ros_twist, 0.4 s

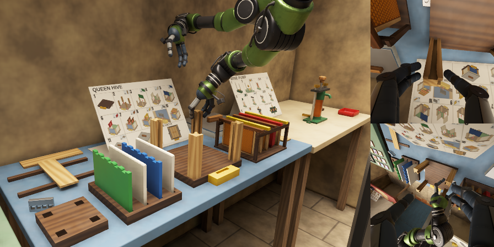R 657 -237 369, -27 50 -82, -14 -86 -48, 75, tips 0 -46 146, 12 46 147, -12 46 147. L 533 -198 157, 37 -19 -91, 39 92 -3, 44, tips 0 31 145, 12 -30 146, -12 -30 147. Base. Camera 114 828 455, 40 -87 -29, -90 -43 3

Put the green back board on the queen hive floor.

right_twist: {linear: {x: 0.000, y: 0.000, z: 0.000}, angular: {x: 0.00, y: 0.00, z: 0.00}}
right_gripper: {position: 0.075}
right_thumb: {thumb_x: 0.000, thumb_y: 0.000, thumb_z: 0.000}
right_index: {index_x: 0.000, index_y: 0.000, index_z: 0.000}
right_middle: {middle_x: 0.000, middle_y: 0.000, middle_z: 0.000}
left_twist: {linear: {x: 0.011, y: 0.053, z: 0.131}, angular: {x: 0.02, y: 0.06, z: 0.00}}
left_gripper: {position: 0.023}
left_thumb: {thumb_x: 0.000, thumb_y: -0.025, thumb_z: 0.000}
left_index: {index_x: 0.000, index_y: 0.024, index_z: 0.000}
left_middle: {middle_x: 0.000, middle_y: 0.024, middle_z: 0.000}
cmd_vel: {linear: {x: 0.000, y: 0.000}, angular: {z: 0.000}}
